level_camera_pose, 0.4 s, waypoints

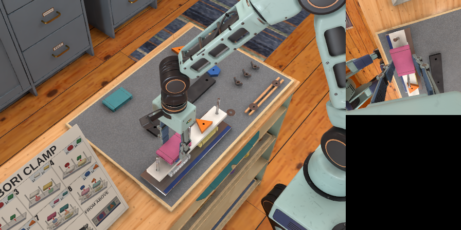R 7 941 630, 0 100 0, -75 0 66, 55. Base. Camera 1064, 0 79 62, 100 0 0
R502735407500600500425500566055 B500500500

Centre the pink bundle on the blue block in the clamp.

R502736408500600500425500566046
